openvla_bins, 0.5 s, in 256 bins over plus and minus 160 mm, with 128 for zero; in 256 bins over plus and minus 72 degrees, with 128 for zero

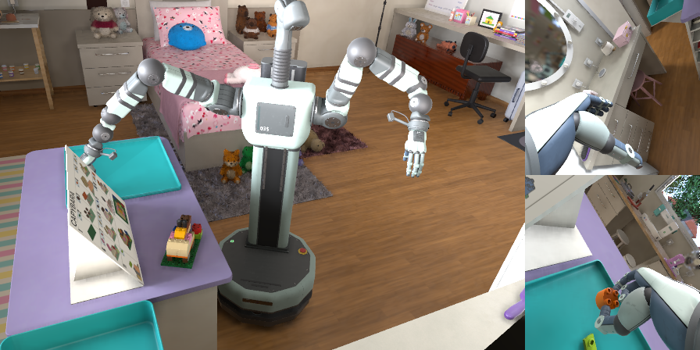R -652 32 1484, -7 85 53, -78 29 -56, 16, tips 14 19 90, 14 58 91, 6 37 57, -8 34 51. L 473 -30 1320, -6 84 53, 14 -52 84, 81, tips 13 10 103, 18 -89 104, 3 -90 105, -11 -90 102. Base. Camera 1688, 6 -84 -53

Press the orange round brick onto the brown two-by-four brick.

218 82 119 131 91 105 4 128 128 128 128 128 128 128 128 127 128 128 126 128 128 128 128 128 128 255 128 128 128 128 128 128 128 128 128 128 128 128 128 128 128
